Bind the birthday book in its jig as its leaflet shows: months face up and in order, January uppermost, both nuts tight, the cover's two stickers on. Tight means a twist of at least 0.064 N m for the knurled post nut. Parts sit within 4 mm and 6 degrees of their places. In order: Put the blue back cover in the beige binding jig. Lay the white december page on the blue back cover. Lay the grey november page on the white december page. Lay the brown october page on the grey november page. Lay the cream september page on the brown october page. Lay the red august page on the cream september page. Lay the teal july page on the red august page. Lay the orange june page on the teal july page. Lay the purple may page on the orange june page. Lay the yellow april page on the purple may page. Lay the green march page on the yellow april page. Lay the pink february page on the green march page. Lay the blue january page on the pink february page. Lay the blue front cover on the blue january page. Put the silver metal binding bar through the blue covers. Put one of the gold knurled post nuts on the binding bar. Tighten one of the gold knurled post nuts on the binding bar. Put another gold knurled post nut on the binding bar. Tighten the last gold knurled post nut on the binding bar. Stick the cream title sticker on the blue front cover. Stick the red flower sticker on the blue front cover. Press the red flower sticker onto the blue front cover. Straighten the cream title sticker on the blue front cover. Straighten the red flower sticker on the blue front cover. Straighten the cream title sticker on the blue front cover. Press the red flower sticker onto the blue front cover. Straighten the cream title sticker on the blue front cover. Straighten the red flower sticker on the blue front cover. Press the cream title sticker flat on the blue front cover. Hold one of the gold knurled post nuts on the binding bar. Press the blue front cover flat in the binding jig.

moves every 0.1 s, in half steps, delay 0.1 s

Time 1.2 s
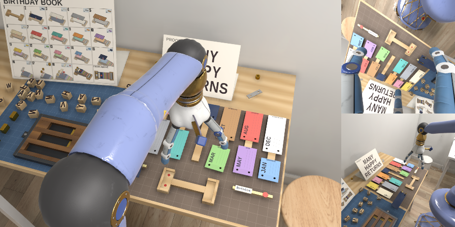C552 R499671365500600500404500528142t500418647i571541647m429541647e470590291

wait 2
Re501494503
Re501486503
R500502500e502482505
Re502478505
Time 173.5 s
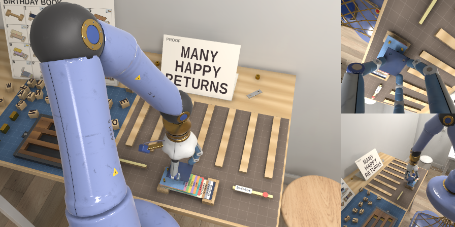C552 R492709368500600501530499595049t500461647i523517650m477517650e459576343

hold
R498500499
hold
hold
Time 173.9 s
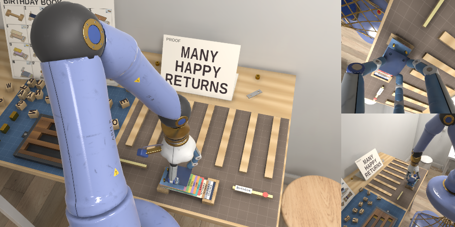C552 R491709367500600500530500596049t500461647i523517650m477517650e460575342

hold
R488500502503500499500
R478500502506500496500
R480502502
R488504504
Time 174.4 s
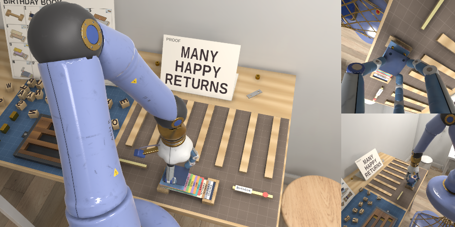C552 R489709367501600502530498595049t500461647i523517650m477517650e459575341

R494506504
R499504502
R500502500
R498502499
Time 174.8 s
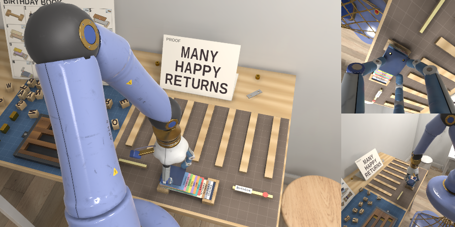C552 R487710368502600503530497595049t500461647i523517650m477517650e458575342

hold
R499500497
R502500496
hold
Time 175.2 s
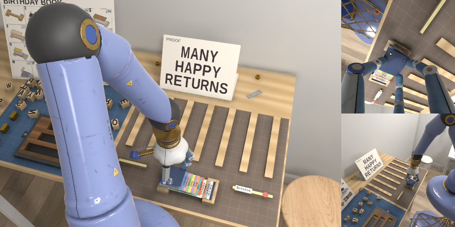C552 R487711367502600503529497596049t500461647i523518650m477517650e458575342

R502500501
R504502502
R502502501
R497504501
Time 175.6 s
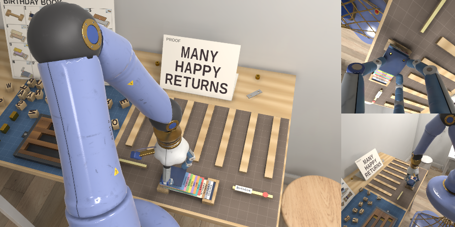C552 R487711367502600503530497596049t500461647i523518650m477517650e459575342

R497510501
R500514500
R500510500
Rt500502500
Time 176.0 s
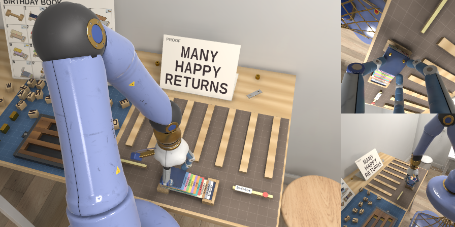C552 R487713367501600503530497595049t500461647i523518649m477517650e460576344

Rt500503500i497494499
Rt500504500
Rt500508499
R500504500t500508498
